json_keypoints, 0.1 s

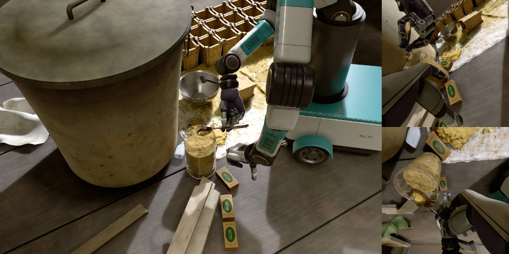R 311 287 236, -2 100 -9, -30 -9 -95, 0, tips 15 41 121, 23 53 121, 6 55 122, -8 29 64, -17 31 56. L 241 345 117, 0 0 -100, -76 65 0, 93, tips 15 10 122, 24 -103 119, 7 -105 122, -9 -31 78, -18 -32 70. Camera 185 1193 1204, 18 -67 -72, -98 -21 -4
{"right": {"points": [314.1, 167.1, 247.2, 314.2, 287.5, 245.8, 308.2, 285.6, 226.8], "thumb": [15.1, 40.8, 120.6], "index": [23.2, 53.3, 120.7], "middle": [5.9, 54.8, 122.1], "ring": [-7.9, 29.0, 64.0], "little": [-17.2, 30.9, 56.4]}, "left": {"points": [240.7, 345.5, 237.4, 198.0, 382.0, 117.3, 284.2, 308.8, 117.6], "thumb": [15.1, 9.9, 122.1], "index": [23.9, -103.1, 118.9], "middle": [6.6, -105.4, 122.4], "ring": [-8.6, -31.4, 78.1], "little": [-18.1, -32.0, 69.9]}}

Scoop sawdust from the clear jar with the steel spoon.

{"right": {"points": [319.0, 173.6, 248.1, 323.1, 293.9, 249.6, 314.2, 292.8, 231.7], "thumb": [16.6, 50.9, 116.6], "index": [22.6, 47.5, 119.0], "middle": [6.1, 51.0, 120.5], "ring": [-8.2, 29.2, 63.1], "little": [-17.0, 31.0, 57.4]}, "left": {"points": [241.2, 345.2, 237.9, 198.4, 381.7, 117.7, 284.7, 308.6, 118.1], "thumb": [14.9, 9.7, 122.0], "index": [24.1, -103.7, 119.2], "middle": [6.6, -105.0, 122.6], "ring": [-8.9, -31.4, 77.2], "little": [-17.8, -32.3, 70.0]}}
